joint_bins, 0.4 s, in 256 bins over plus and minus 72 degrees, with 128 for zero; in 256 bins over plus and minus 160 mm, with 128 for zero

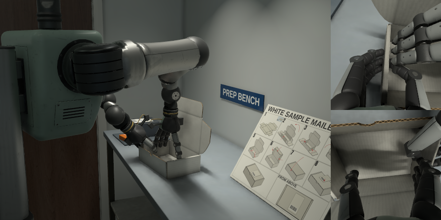R joints 96 -5 -113 72 -65 12 88, 543 91 938, 2 7 -100, 15 99 7, 126, tips 0 -76 145, 23 76 146, 0 74 147, -23 74 147. L joints 85 55 -124 126 -16 -54 -150, 532 186 918, 69 -13 -71, -13 -99 5, 7, tips 0 12 142, 23 -12 146, 0 -13 146, -23 -14 146. Torso joints 800. Base. Camera -304 -949 1391, 61 77 -21, 78 -62 0

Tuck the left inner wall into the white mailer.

126 129 127 128 129 126 127 255 128 128 128 128 126 129 128 128 128 128 128 128 128 128 128 128 128 128 128 0 128 128 128 128 128 128 128 128 128 128 128 128 128 128 128 128
